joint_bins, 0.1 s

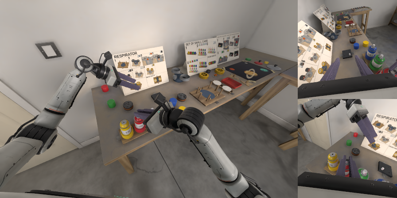R joints 22 11 -40 124 -150 75 -1, 434 88 148, 45 70 -55, 84 -54 1, 12. L joints 45 31 -22 89 -105 77 -34, 608 134 188, 39 -68 -61, -87 -50 0, 63. Torso joints 380. Base. Head 6 45. Camera 150 8 532, 71 7 -70, 10 -99 0

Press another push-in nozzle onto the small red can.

128 128 128 128 128 128 128 0 128 128 128 128 128 128 128 125 128 128 128 128 128 128
